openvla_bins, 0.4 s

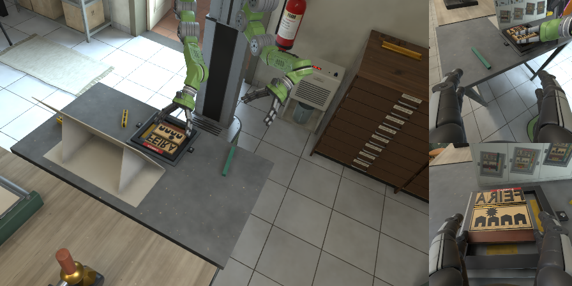R -174 -66 1329, -41 91 -8, -89 -37 26, 126, tips 18 -74 147, 18 74 147, -18 69 148, -18 -69 148. L 174 -136 1328, -74 67 8, -55 -67 49, 126, tips 18 74 147, 18 -74 147, -18 -76 146, -18 76 146. Base. Camera 1007, 14 -66 -74

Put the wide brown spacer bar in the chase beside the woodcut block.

128 128 128 128 128 128 255 128 128 128 128 128 128 128 152 124 128 105 123 128 128 128 128 128 128 255 128 128 128 128 128 128 128 128 128 128 128 128 128 128 128
